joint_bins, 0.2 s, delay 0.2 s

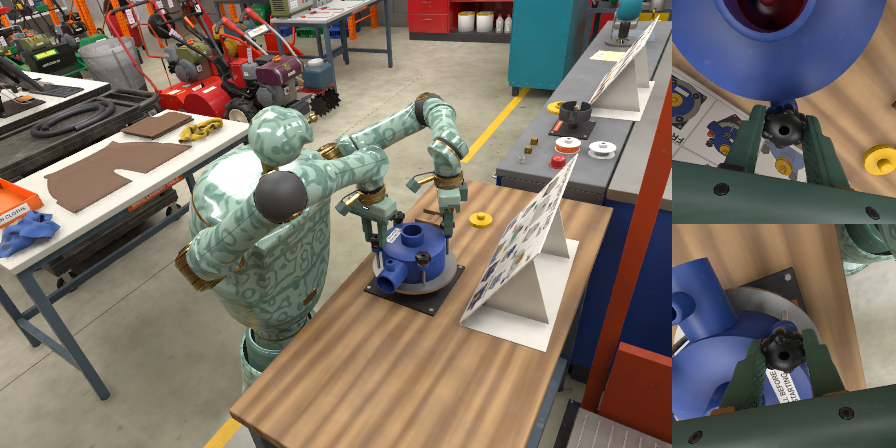R joints 146 -4 -102 102 -74 84 166, 344 87 1005, 0 0 -100, -99 10 0, 32. L joints 132 47 -102 110 -106 112 -126, 478 213 1004, 0 0 -100, -49 87 0, 32. Torso joints 212. Base. Camera 879 -692 1717, -53 63 -57, 81 57 -13

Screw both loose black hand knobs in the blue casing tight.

128 128 128 128 128 128 128 109 128 128 128 128 128 128 129 109 128 128 128 128
